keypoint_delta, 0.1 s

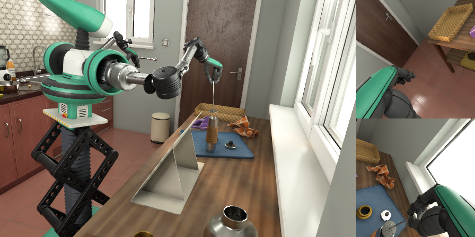R 188 207 1297, 16 98 11, 85 -20 49, 3, tips 16 37 125, 24 53 126, 6 56 126, -10 42 59, -21 41 54. L -303 229 1825, 0 100 0, -67 0 -74, 96, tips 15 12 123, 21 -106 124, 4 -106 125, -13 -107 122, -28 -104 102. Base. Camera 597, 2 30 95, 100 -7 0

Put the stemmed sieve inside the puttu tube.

R507515492506499501499501496t500507498i500498500m500494497r500500500l500500500 L500500500 B500500500
